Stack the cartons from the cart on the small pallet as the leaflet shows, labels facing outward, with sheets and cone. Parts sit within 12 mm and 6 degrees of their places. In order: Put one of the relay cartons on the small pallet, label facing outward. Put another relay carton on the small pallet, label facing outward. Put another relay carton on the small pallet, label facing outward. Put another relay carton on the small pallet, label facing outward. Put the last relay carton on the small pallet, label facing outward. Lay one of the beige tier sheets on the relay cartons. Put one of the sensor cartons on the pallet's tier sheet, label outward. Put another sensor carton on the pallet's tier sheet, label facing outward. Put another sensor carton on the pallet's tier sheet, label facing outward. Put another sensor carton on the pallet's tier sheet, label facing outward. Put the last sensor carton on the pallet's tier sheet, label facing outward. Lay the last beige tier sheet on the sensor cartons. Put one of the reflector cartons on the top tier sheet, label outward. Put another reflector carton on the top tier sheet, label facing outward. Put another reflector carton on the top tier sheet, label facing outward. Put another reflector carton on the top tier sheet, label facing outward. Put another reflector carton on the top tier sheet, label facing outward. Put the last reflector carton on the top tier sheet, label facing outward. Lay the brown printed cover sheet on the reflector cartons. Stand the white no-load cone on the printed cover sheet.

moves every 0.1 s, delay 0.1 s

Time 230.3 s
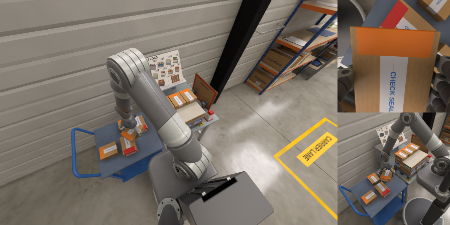C556 R429708347495600493413499548109t500432676i530564678m500563678r470563678e469555322

R562467524499484499500
R563467524499484499500
R563469524499484499500
R562473524499484499500
R562480525500484498500
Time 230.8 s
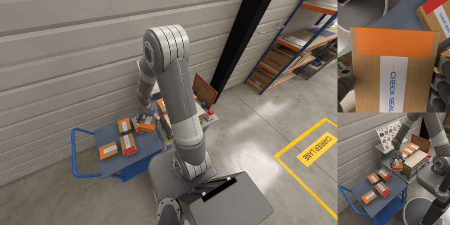C556 R463691360497600492402499519109t500432676i530564678m500563678r470563678e496541323

R561486524500484498500
R561492524499484499500
R562496525499484499500
R563499525500484499500
R562499523500484499500e523503507
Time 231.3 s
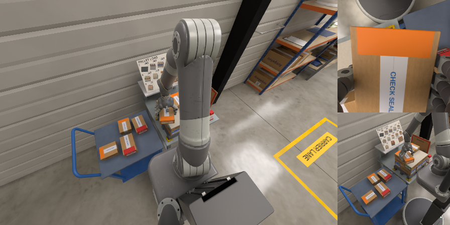C556 R497686372501600491401500487109t500432676i530564678m500563678r470563678e514537323

R561499522500485499500e523505507
R559499523501485499500e524506508
R552500520501486500500e522506507
R544502516500488500500
R530510511500492499500
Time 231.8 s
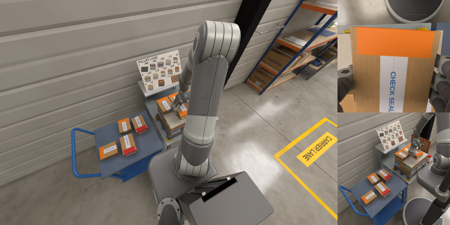C556 R528686384503600492408499460109t500432676i530564678m500563678r470563678e528540327

R518518508501496499500
R508528504501498499500
R502532502
R498529502
R497523504
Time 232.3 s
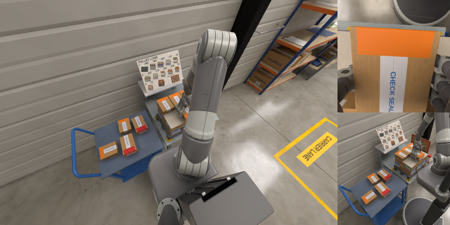C556 R536698387504600492411500454109t500432676i530564678m500563678r470563678e534548336

R497514504
R498507503500500500500
hold
hold
hold
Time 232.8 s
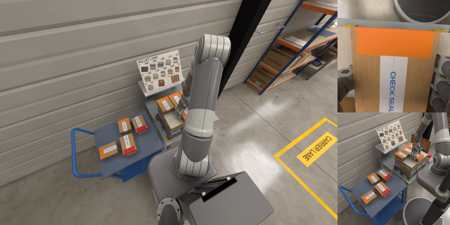C556 R535705389504600492411500454109t500432676i530563678m500563678r470563678e533553342

hold
R500500499
hold
R499500499
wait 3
R500500499t500511501i500493500m500493500r500493500
Rt500501500i500500501m500500501r500500501
Rt500499500i500502500m500502500r500502500
Rt500498500i500503500m500503500r500503500
Rt500497501i500503500m500503500r500503500
Rt500494500i500507500m500507500r500507500
Ri500506500
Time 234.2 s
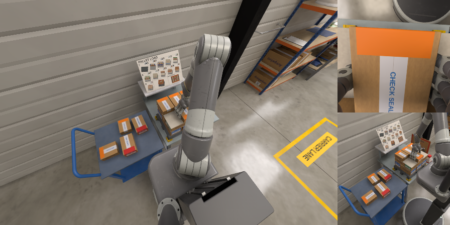C556 R534706388504600492411500454118t500427676i530567678m500567678r470567678e533553342

Rt500497500
Rt500501500
hold
R500498500t500497500i500505500m500505500r500505500
R500493500
R499483500
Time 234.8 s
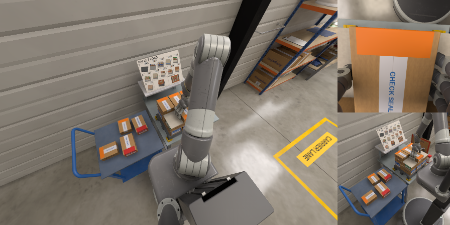C556 R534705388504600492411500454129t500423676i530575678m500575678r470575678e533553342

R498473500500501500500
R490469497500503500500
R479471494500505500500
R465479491499508500500
R452489488499512500500
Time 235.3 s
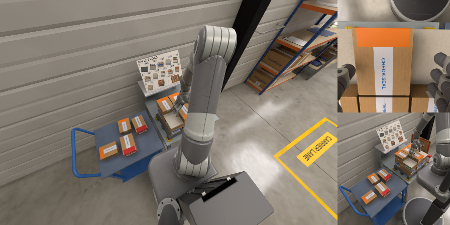C556 R528691387504600492409500459134t500420676i530577678m500577678r470577678e530544333

R443496485498515499500
R438500483498516500500
R436504482499516500500
R437508481499516500500
R436513480499517500500
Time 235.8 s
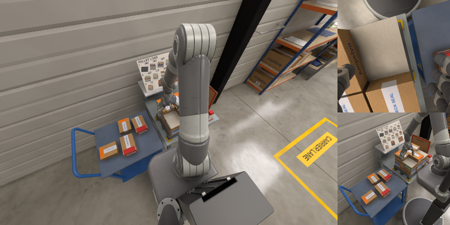C556 R495690378502599490401501487134t500420676i530577678m500577678r470577678e515542330

R436518480499517501500
R437521479499516501500
R437523478499516501500
R437524477499517501500
R438524476500517501500e458518499
